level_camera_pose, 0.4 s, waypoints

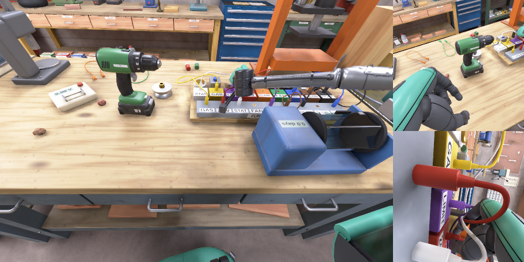R 217 334 566, 70 56 44, -49 -8 87, 1, tips 15 34 125, 16 57 126, 6 43 67, -10 41 59, -21 40 53. L -380 120 205, 48 88 -4, -7 -1 -100, 10, tips 15 -29 124, 15 -65 126, 7 -43 74, -10 -40 66, -22 -39 59. Base. Head -14 40. Camera 400, 2 73 68, 100 -3 0
R554583392570556544451492587001t500500500i500500500m500500500r500500500l500500500 L405530301548588496493499400010t500500500i500500500m500500500r500500500l500500500 B500500500 E500500

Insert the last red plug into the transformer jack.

R553579391570556544452492587014t500492499i499511499m500500505r500500505l500499504 Li500501500r500500499l501500499
